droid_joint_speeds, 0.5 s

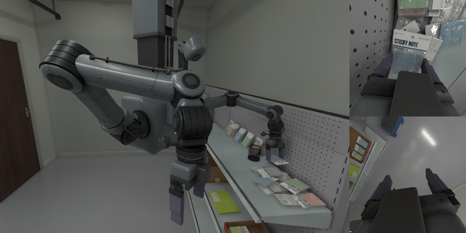R joints -16 136 24 114 -70 40 138, 415 -365 287, 0 0 -100, 0 -100 0, 94. L joints 112 58 -123 81 -71 12 67, 548 468 104, 12 -2 -99, -71 -70 -7, 77. Torso joints 533. Base. Camera 589 -686 596, -55 80 -24, 82 57 1

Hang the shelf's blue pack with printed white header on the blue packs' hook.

[0.00, 0.00, 0.00, 0.00, 0.00, 0.00, 0.00, 0.00, 0.25, 0.31, 0.19, 0.57, -0.20, -0.47, 0.83, 0.20, 0.000, 0.000, 0.000, 0.000]
